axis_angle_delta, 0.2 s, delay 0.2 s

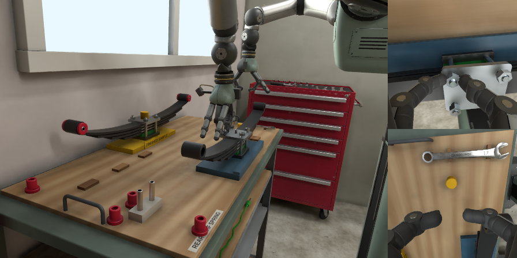R 456 -300 188, 0 -1 -100, -100 0 0, 23, tips 0 -21 128, 23 98 133, 0 20 131, -23 102 129. L 408 131 114, -6 -6 -100, -15 -99 7, 13, tips 0 17 145, 23 -94 137, 0 -14 146, -23 -94 137. Base. Camera 150 967 343, 39 -89 -26, -91 -41 5

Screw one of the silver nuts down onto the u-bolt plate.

right position: 0.0 0.1 0.0; thumb: 0.0 -0.1 0.0; index: 0.0 0.4 -0.4; middle: 0.0 0.0 0.0; ring: 0.0 0.0 0.0
left position: -0.1 0.0 -0.1; rotation: -0.06 -0.06 -1.00 50.2; gripper: 1.4; thumb: 0.0 0.1 0.0; index: 0.0 0.0 0.0; middle: 0.0 -0.1 0.0; ring: 0.0 0.0 0.0
base: 0.0 0.0 0.0
